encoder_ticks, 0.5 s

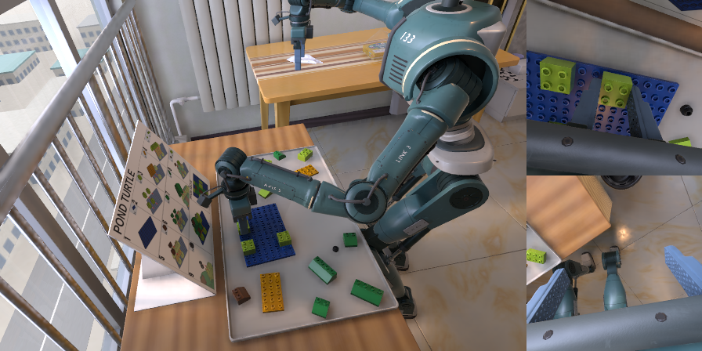R joints 96 52 -79 110 -81 103 -120, 420 -220 255, 0 0 -100, 0 -100 0, 110. L joints 40 42 -27 78 50 -102 36, 509 386 40, 0 0 -100, 42 -91 0, 30. Torso joints 342. Base. Camera 286 943 700, 20 -74 -64, -98 -19 -8
3140,2639,1145,3301,1125,3220,678,110,2500,2523,1745,2935,2613,884,2456,30,342,0,0,2048

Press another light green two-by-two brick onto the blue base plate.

3139,2635,1144,3297,1125,3221,677,110,2488,2514,1739,2912,2603,913,2445,0,342,0,0,2048
